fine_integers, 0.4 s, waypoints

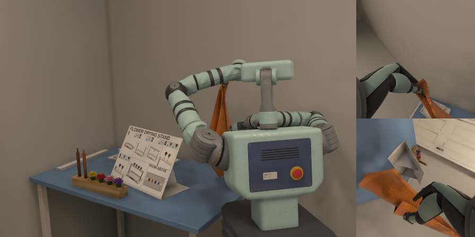R 457 -20 303, 91 -18 -38, 16 98 -7, 21, tips 13 16 105, 13 63 106, 5 36 62. L 537 12 514, 61 0 -79, -78 -20 -60, 0, tips 11 -35 106, 14 -48 107, 5 -38 52. Base. Camera -1205 565 746, 96 -18 -21, -19 -98 -2
45660,-2015,30264,1130,19593,-1811,2112,1313,1563,10478,1315,6250,10553,503,3621,6241,53657,1201,51383,-20477,16684,-6951,0,1099,-3517,10558,1356,-4777,10667,528,-3825,5226,0,0,0

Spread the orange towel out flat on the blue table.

48517,-1063,28468,2772,18964,-2110,2105,1301,1583,10479,1310,6270,10555,500,3612,6241,53646,1218,51398,-20472,16685,-6953,0,1549,-6098,9520,1845,-2003,9448,529,-3821,5213,3,0,2
